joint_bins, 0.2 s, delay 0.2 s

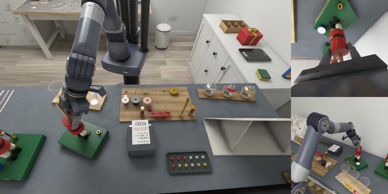R joints -13 41 66 -26 56 -120, 662 61 189, 40 -27 -88, 58 82 1, 53. Torso joints 511. Base. Camera 839 378 667, -59 -13 -79, -25 97 3

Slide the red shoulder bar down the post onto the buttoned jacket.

128 128 127 128 128 128 158 128 128 128 128
